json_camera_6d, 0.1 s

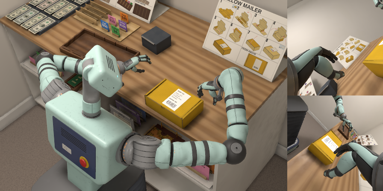R 268 15 1710, 8 68 73, -72 -47 51, 59, tips 12 3 104, 18 76 105, 3 75 105. L 10 -137 1917, 72 19 67, -54 76 36, 40, tips 12 -13 104, 18 -65 106, 3 -66 105. Base. Camera 2230, -8 -69 -72
{"right": {"position": [0.268, 0.015, 1.710], "rotation": [-0.691, 0.562, -0.455, -0.719, -0.468, 0.515], "gripper": 0.059, "thumb": [0.012, 0.003, 0.104], "index": [0.018, 0.076, 0.105], "middle": [0.003, 0.075, 0.105]}, "left": {"position": [0.010, -0.137, 1.917], "rotation": [0.443, 0.624, -0.644, -0.540, 0.759, 0.364], "gripper": 0.040, "thumb": [0.012, -0.013, 0.104], "index": [0.018, -0.065, 0.106], "middle": [0.003, -0.066, 0.105]}, "base": [0.000, 0.000, 0.000]}

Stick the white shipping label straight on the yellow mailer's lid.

{"right": {"position": [0.268, 0.014, 1.712], "rotation": [-0.691, 0.558, -0.460, -0.719, -0.464, 0.517], "gripper": 0.060, "thumb": [0.012, 0.003, 0.104], "index": [0.018, 0.076, 0.105], "middle": [0.003, 0.075, 0.105]}, "left": {"position": [0.011, -0.138, 1.918], "rotation": [0.443, 0.623, -0.644, -0.540, 0.759, 0.363], "gripper": 0.040, "thumb": [0.012, -0.013, 0.104], "index": [0.018, -0.066, 0.106], "middle": [0.003, -0.066, 0.105]}, "base": [0.000, 0.000, 0.000]}
